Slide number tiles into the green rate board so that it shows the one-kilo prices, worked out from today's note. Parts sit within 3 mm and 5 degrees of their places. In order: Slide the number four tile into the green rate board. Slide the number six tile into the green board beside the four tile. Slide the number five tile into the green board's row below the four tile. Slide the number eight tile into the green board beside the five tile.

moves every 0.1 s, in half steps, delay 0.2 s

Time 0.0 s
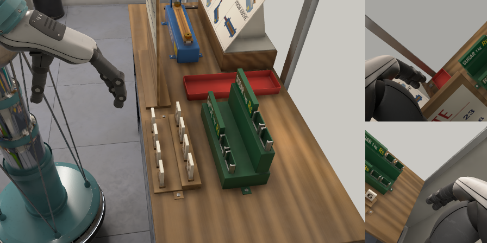C545 R468585345500600500600500506096t515488623i521606624m504606625e398482345 L489583462500600500400500494096t515512623i521394624m504394625e447548531

hold
L497484499
L494462499
L492438498
L492422498
L492424498e502448492
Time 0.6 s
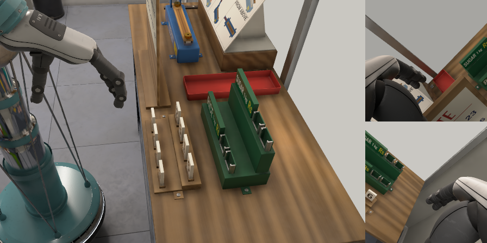C545 R468585345500600500600500506096t515488623i521606624m504606625e398482345 L488577462500600500400500494096t515512623i521394624m504394625e447546530

L493436500e496442498
L496458500e496452500
Le498482501
hold
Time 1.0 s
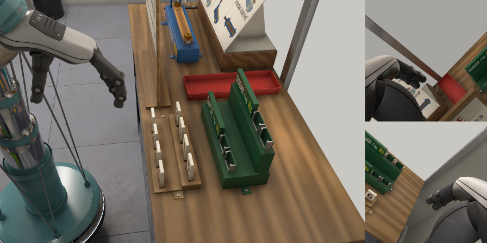C545 R468585345500600500600500506096t515488623i521606624m504606625e398482345 L487563462500600500400500494096t515512623i521394624m504394625e447536529

hold
hold
B505498504
B517495514
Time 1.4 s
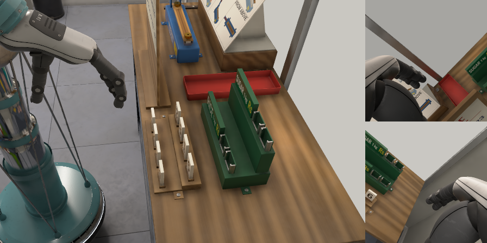C545 R468585345500600500600500506096t515488623i521606624m504606625e398482345 L487562462500600500400500494096t515512623i521394624m504394625e447534529

B532491527
B543487537
B549485541
B548486540
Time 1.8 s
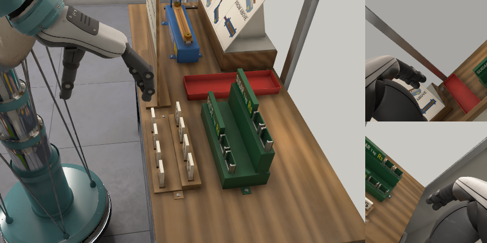C545 R483584348500600500599500512096t515488623i521606624m504606625e409482345 L494561466500600500401500488096t515512623i521394624m504394625e451534531

B540489533
B526493522
L492496501 B510497509
hold
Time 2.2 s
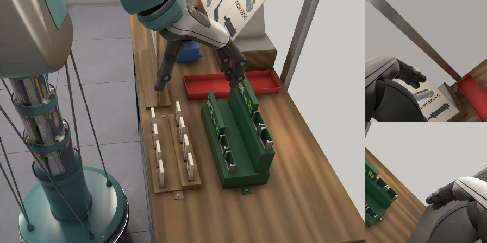C545 R515585358499600500597501523096t515488623i521606624m504606625e442482346 L513562476500600500403500477096t515512623i521394624m504394625e461534535

hold
hold
hold
hold
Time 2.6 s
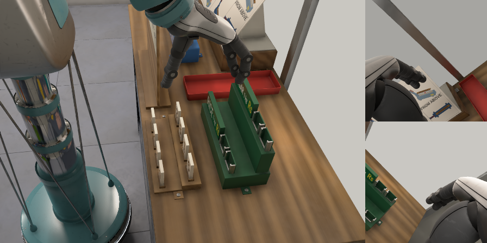C545 R515584358500600500597500523096t515488623i521606624m504606625e446482346 L512561476500600500403500476096t515512623i521394624m504394625e462534536

hold
hold
hold
hold
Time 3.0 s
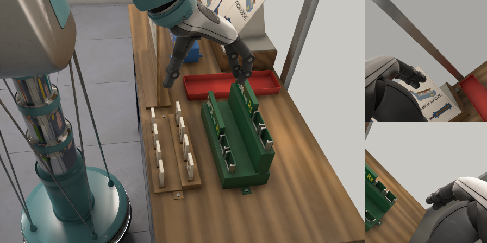C545 R516585358500600500597500523096t515488623i521606624m504606625e446482346 L513562476500600500403500476096t515512623i521394624m504394625e462534536

hold
R487522512500502500500t500505501i500495501m500494500e470550424
R473542524t500511501i500489501m500489500e453598372
R467560530500502500500t500511501i500488501m500488500e468626377
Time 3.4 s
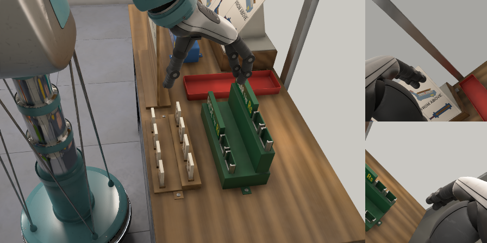C545 R515585358500600500597500523096t515488623i521605624m504606625e446482346 L513562477500600500403500476096t515512623i521394624m504394625e462534536

R467576535500502500500t500512500i500488500m500488500e491628409
R469590541500504500500t500512500i500489500m500488500e510628434
R471594540t500512500i500489500m500488500
R470596533500502500500t500513500i500489500m500488500
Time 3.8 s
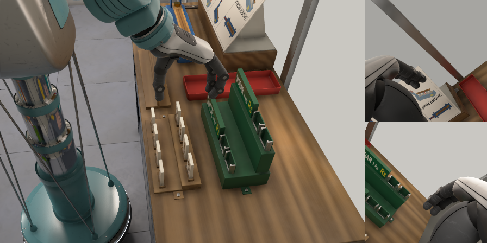C545 R508599365500600500598500522073t515502624i521590626m504591625e440506322 L513561476500600500403500476096t515512623i521394624m504394625e462534536

R473598528500502500500t500511500i500489500m500488500
R477600524500504500500t500510500i500488500m500488500
R482602520t500509500i500489500m500489500
R483602517497502499500t500508500i500494500m500495500
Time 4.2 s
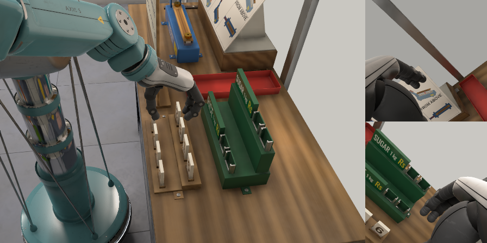C545 R502620372500600500598500519044t515517624i521576626m504576625e444531315 L513561476500600500403500476096t515512623i521394624m504394625e462534536

R486604514499502498500t500503500i500497500m500497500
R489604511500504500500
R491604506t500503499i500496499m500497499
R495592504500502500500t500502500i500499500m500499500
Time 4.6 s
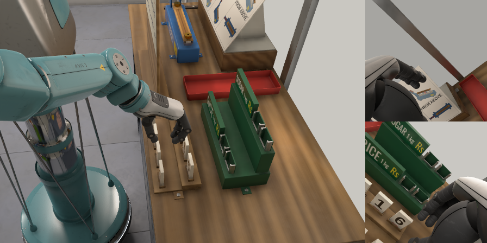C545 R499643376500600500599500517028t515525625i521568626m504568625e446554315 L513561476500600500403500476096t515512623i521394624m504394625e462534536

R497574503t500503499i500498499m500499499
R498546501t500501500i500502500m500501500
R500518500
Rt500499501
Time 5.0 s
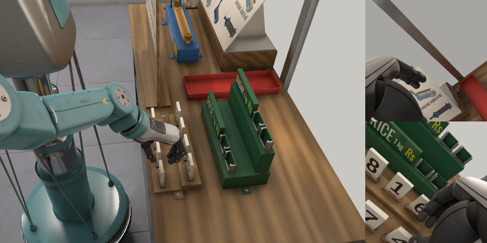C545 R498661377500600500599500516024t515527624i521565625m504566625e444571320 L513562476500600500403500476096t515512623i521394624m504394625e462534536

R500500500
Rt500501500
R500514500t500506500i500496500m500496500
R500534500
R500540500t500505500i500496500m500496500
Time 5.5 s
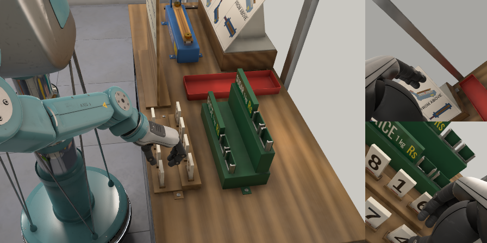C545 R498662377500600500599500516025t515527625i521567625m504567625e443572320 L513561476500600500403500476096t515512623i521394624m504394625e462533536

R500530500t500505500i500496500m500496500
R500516500t500505500i500496500m500496500
R500508500t500505500i500495500m500496500
Rt500505500i500495500m500496500
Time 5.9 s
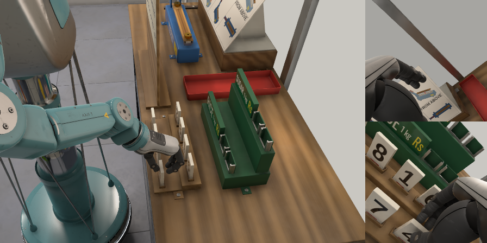C545 R498669377500600500599500516013t515534625i521562625m504562625e442577323 L513562476500600500403500476096t515512623i521394624m504394625e462534536

Rt500505500i500495500m500496500
Rt500500499i500499500m500495500
Rt500505498i500498499m500500499
Rt501511496i500495498m500499499
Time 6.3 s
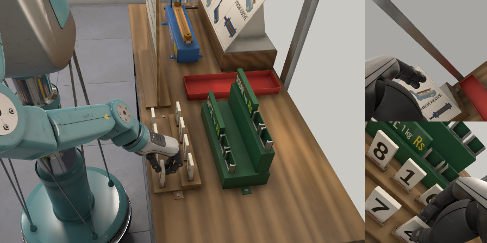C545 R499670377500600500599500516005t515537625i521557626m504558625e442578323 L513561476500600500403500476096t515512623i521394624m504394625e462533536

Rt501516494i499491496m500498498
Rm500496498
Rt501514495m500495498
hold
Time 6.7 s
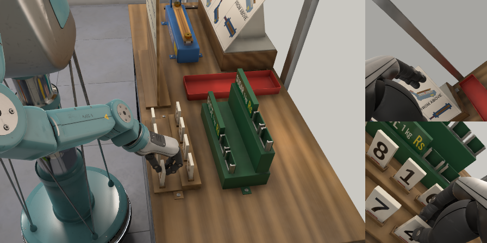C545 R499670377500600500599500516003t515539624i521557625m504558625e442578323 L513562476500600500403500476096t515512623i521394624m504394625e462534536

R500488500
R500472500i500491497
R506450504497500499500
R514432507496502500500
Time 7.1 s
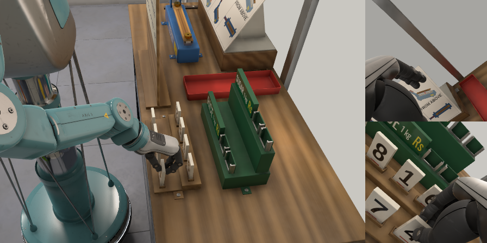C545 R499668377500600500599500516003t515539624i521557625m504558625e442578323 L513562476500600500403500476096t515512623i521394624m504394625e462534536

R531422513496502500500
R548422517494502500500
R562428525494502500500
R571436527496502500500
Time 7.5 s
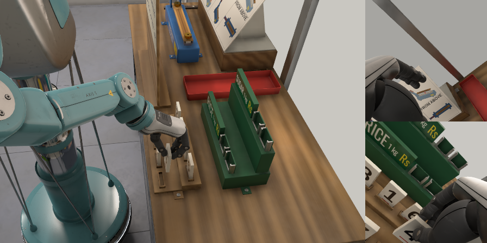C545 R503654379501600497599500515003t515539624i521557625m504558625e445571320 L513561476500600500403500476096t515512623i521394624m504394625e462533536

R577444530496504500500
R579450531493504499500
R584456533493502499500
R587462534495502498500
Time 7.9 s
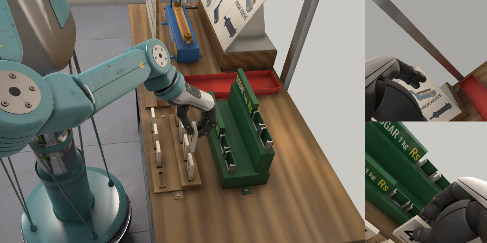C545 R518640384500600493599501512003t515539624i521557625m504558625e452573324 L513561476500600500403500476096t515512623i521394624m504394625e462533536

R587466534495502498500
R587470534495502498500
R587474534495502498500
R588480536493504499500
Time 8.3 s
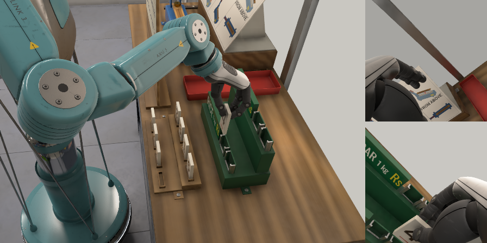C545 R537632391501599489599500511003t515539624i521557625m504558625e464580336 L513561476500600500403500476096t515512623i521394624m504394625e462533536

R579490531
R564500524
R538504513
hold
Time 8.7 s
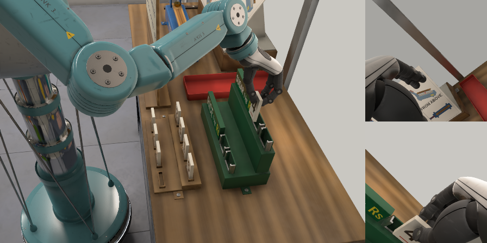C545 R555629398500599485600501509003t515539624i521557625m504558625e476582351 L513562476500600500403500476096t515512623i521394624m504394625e462533536

hold
hold
R500502500
R498504501500500496500
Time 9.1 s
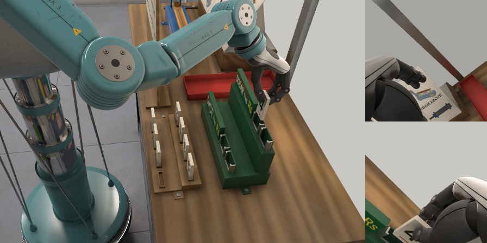C545 R558629399501599485600500509003t515539624i521557625m504558625e479582355 L513561476500600500403500476096t515512623i521394624m504394625e462533536

R494508500499498487500e490502485
R491510499499498486500
R495510498500500489500
R498510501500500496500
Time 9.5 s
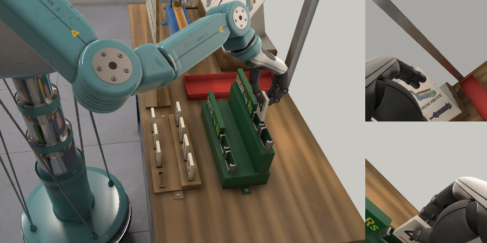C545 R557631399507599485599494510003t515539624i521557625m504558625e477583353 L513562476500600500403500476096t515512623i521394624m504394625e462534536

R503506501t502513496
R505504502
R504502505
R501500508500498500500
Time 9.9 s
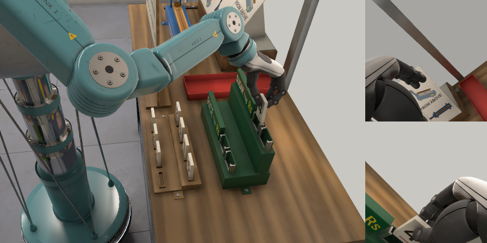C545 R557632399510598485599491510003t515539624i521557625m504558625e476584352 L513562476500600500403500476096t515512623i521394624m504394625e462534536

R500500506500492500500
R500502500504486500500
R500504496509490501500
R501504493513496501500
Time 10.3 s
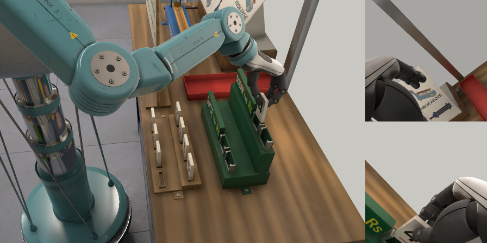C545 R557632401511598485599491514003t515539624i521557625m504558625e476584353 L513562476500600500403500476096t515512623i521394624m504394625e462533536

R501506491514500503500
R501508491514500503500
R501510491512500502500
R500510494509500501500m501494497
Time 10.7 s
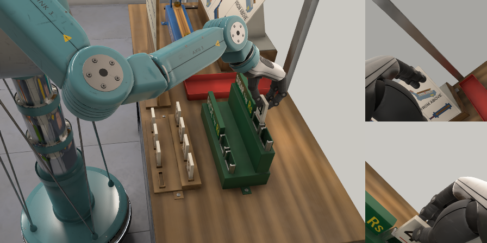C545 R557634399509599495598492516003t515539624i521557625m504558625e474583350 L513561476500600500403500476096t515512623i521394624m504394625e462533536

R500510496
R499510498
R500510500
R500512500
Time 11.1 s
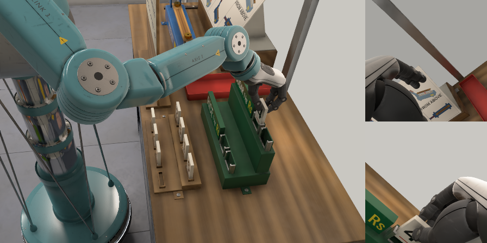C545 R558636398509600500598491516003t515539624i521557625m504557625e473584348 L513561476500600500403500476096t515512623i521394624m504394625e462534536

R500512500
R500510500
R500510500
R500510500
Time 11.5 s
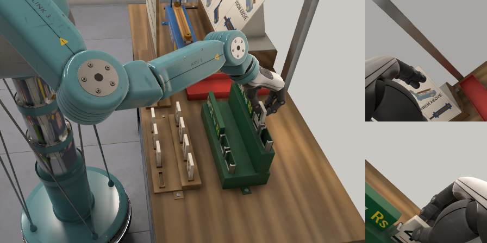C545 R557638398509600500598491516003t516539624i521557625m505557625e473584349 L513562476500600500403500476096t515512623i521394624m504394625e462533536

R500510500
R500508500
R500506500
hold
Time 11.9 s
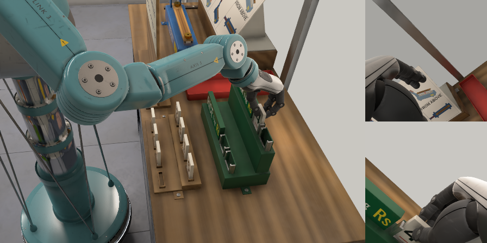C545 R557640398509600500598491516003t516539624i521557625m505557625e472585349 L513562476500600500403500476096t515512623i521394624m504394625e462533536

hold
Rt501507498i499495499m500497499
R500500500t500501500i500499500m500499500
Rt500499500i500501500m500501500
Rt500499500i500502500m500502500
Rt500498500i500502500m500502500
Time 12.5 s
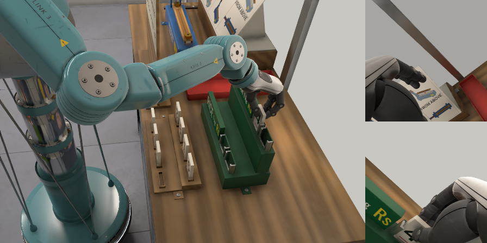C545 R557640398509600500598491516004t515538625i521557626m504558625e472585349 L513561476500600500403500476096t515512623i521394624m504394625e462533536

Rt500498500i500503500m500503500
Rt500491500i500507500m500508500
Rt500490500i500508500m500508500
Rm500505500
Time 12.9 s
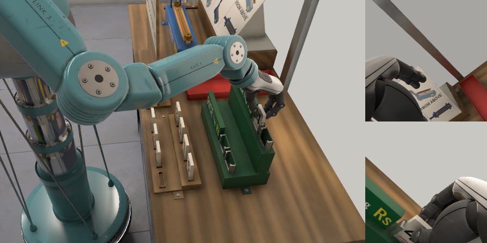C545 R557641398509600500598491516009t515536625i521560626m504560625e472585349 L513562476500600500403500476096t515512623i521394624m504394625e462534536

hold
hold
R500474500i500499500
R496450500i500499500
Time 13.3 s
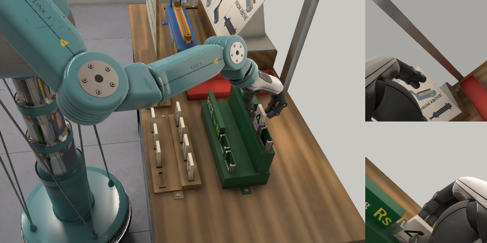C545 R557641398509600500598491515026t515527625i521568626m504567625e472585349 L513561476500600500403500476096t515512623i521394624m504394625e462533536

R476448488499500503500
R452464476500500504500
R431492467500500506500
R421518463
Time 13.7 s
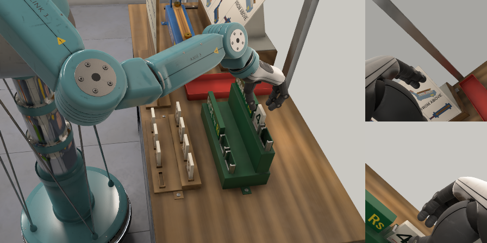C545 R555633398508600500598492515026t515526625i521567626m504567625e472583346 L513562476500600500403500476096t515512623i521394624m504394625e462533536

R418536462500500506500e449480443
R419544464
R424552466500500506500
R426556467500500506500
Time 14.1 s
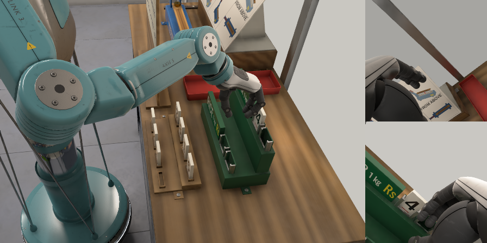C545 R539635390505600500599495515026t515526625i521567626m504567625e462579334 L513562476500600500403500476096t515512623i521394624m504394625e462534536

R431562467500500506500
R439566471
R455564479
R473554487499498503500
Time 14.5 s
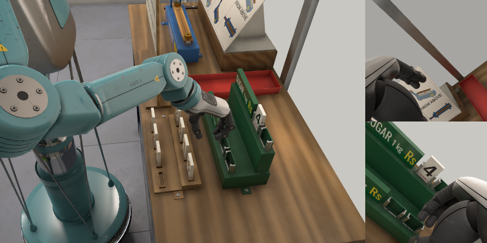C545 R523647383501600500599499515026t515526625i521567626m504567625e453576326 L513561476500600500403500476096t515512623i521394624m504394625e462534536

R488532496
R497510499500500500500
hold
hold
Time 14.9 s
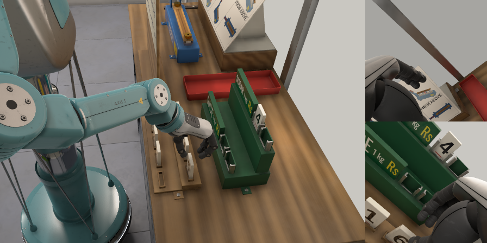C545 R516658380500600500599500516026t515526625i521567626m504567625e449578325 L513562476500600500403500476096t515512623i521394624m504394625e462534536

R500522500t500504500i500496500m500498500
R500542500t500506500i500494500m500495500
R498540501t500506500i500494500
R500526500t500506500i500494500m500495500
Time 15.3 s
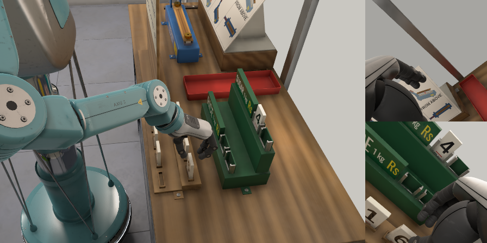C545 R516659380500600500599500516025t515527625i521566626m504567625e448579326 L513561476500600500403500476096t515512623i521394624m504394625e462533536

R500514500t500505500i500494500m500495500
R500506500t500505500i500494500m500495500
Rt500506500i500493500m500495500
Rt500501500i500496500m500495500
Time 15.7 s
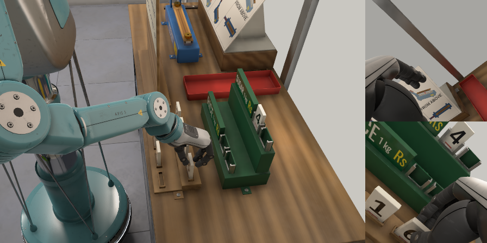C545 R516666380500600500599500516010t515534625i521558626m504561625e448583328 L513561476500600500403500476096t515512623i521394624m504394625e462534536

Ri500499499m500495500
Rt500503499i500498499m499500500
Rt501512497i499493498m500500499
Rt501517495i499489497m500498498
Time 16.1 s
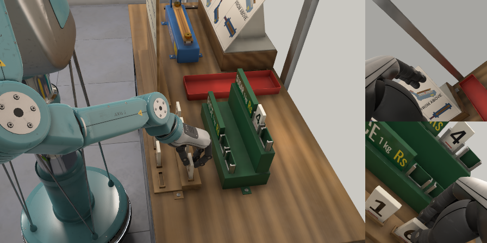C545 R516666380500600500599500516006t515535625i521555626m504555626e448583328 L513561476500600500403500476096t515512623i521394624m504394625e462533536

Rt501519494i499486495m500495498
hold
R500498500t502517494m500495498
R500486500
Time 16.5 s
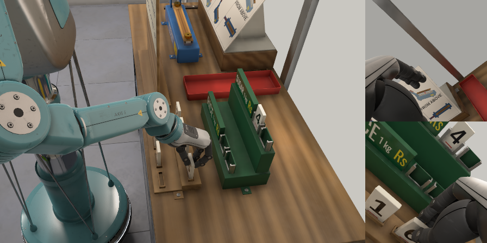C545 R516666380500600500599500516003t515537625i522555627m504556625e448583328 L513562476500600500403500476096t515512623i521394624m504394625e462534536

R503468501t502518494
R516446502497502499500
R532430504494504500500
R551426508492504501500e538478504
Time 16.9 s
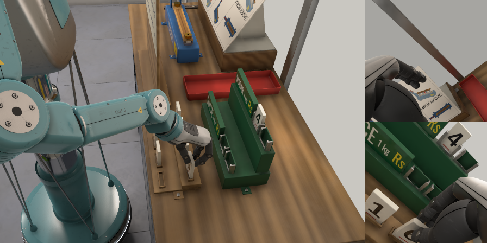C545 R516662380500600500599500516003t515537625i522554626m504556626e448582327 L513562476500600500403500476096t515512623i521394624m504394625e462534536

R565428511491504499500
R574432511491504499500
R575436511493502499500
R580440511493502499500
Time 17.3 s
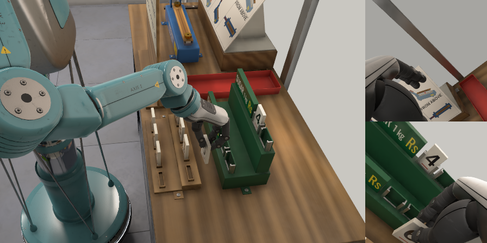C545 R527647381501600494599500513003t515537625i522554626m504556626e455578328 L513562476500600500403500476096t515512623i521394624m504394625e462533536

R582444512491504499500
R585450513491504499500
R585458513493504499500
R571480510m501494497
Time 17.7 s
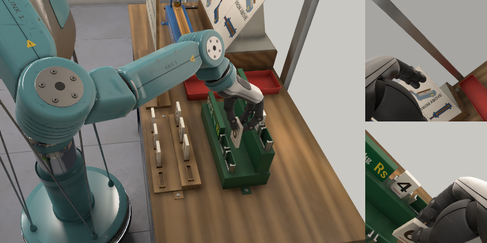C545 R543634383501599489599500511003t515537625i522554626m504556626e465579336 L513561476500600500403500476096t515512623i521394624m504394625e462533536

R552498507
R527504502
R509502501499500498500
hold
